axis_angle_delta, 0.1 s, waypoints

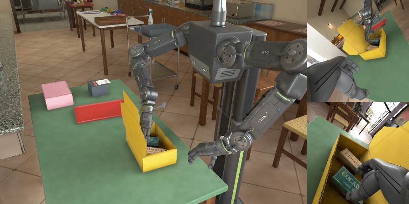R 384 30 67, 1 0 -100, 43 90 0, 55, tips 13 5 105, 18 73 106, 3 73 105, -11 74 102, -23 74 92. L 276 369 152, 13 -11 -99, -74 64 -17, 52, tips 13 -7 105, 18 -72 105, 3 -72 105, -10 -73 102, -23 -75 92. Base. Camera 665 1037 796, -26 -85 -46, -96 29 0

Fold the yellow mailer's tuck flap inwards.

right position: -3.8 -2.0 6.0; rotation: 0.74 -0.40 -0.54 8.3; gripper: 6.0; thumb: -0.1 -0.3 0.0; index: 0.0 0.3 0.0; middle: 0.0 0.3 0.0; ring: 0.0 0.3 0.0; little: -0.1 0.4 -0.1
left position: 0.0 0.0 0.0; rotation: 0.45 0.76 0.47 0.4; gripper: 5.2; thumb: 0.0 -0.1 0.0; index: 0.0 0.1 0.0; middle: 0.0 0.1 0.0; ring: -0.1 0.1 0.0; little: 0.0 0.0 0.0
base: 0.0 0.0 0.0
